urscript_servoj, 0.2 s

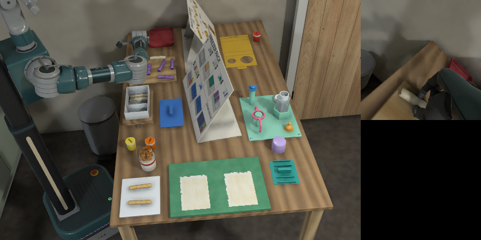R joints 77 10 -93 72 84 -44 -10, 571 176 827, 1 1 -100, 33 94 1, 5, tips 15 32 124, 16 61 125, 6 44 67, -10 41 59, -21 40 54. Torso joints 654. Base. Camera -43 -1378 1995, 33 63 -71, 84 -53 -8
servoj([1.3365, 0.1708, -1.6174, 1.2645, 1.4743, -0.7702, -0.1723])
rq_move(241)
set_thumb([0.015, 0.032, 0.124])
set_index([0.016, 0.061, 0.125])
set_middle([0.006, 0.044, 0.067])
set_ring([-0.010, 0.041, 0.059])
set_little([-0.021, 0.040, 0.054])
set_torso([0.654])
set_base([0.000, 0.000, 0.0000])

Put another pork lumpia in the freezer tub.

rq_move(255)
set_thumb([0.016, 0.039, 0.122])
set_index([0.016, 0.055, 0.124])
set_middle([0.006, 0.044, 0.065])
set_ring([-0.010, 0.041, 0.057])
set_little([-0.021, 0.041, 0.052])
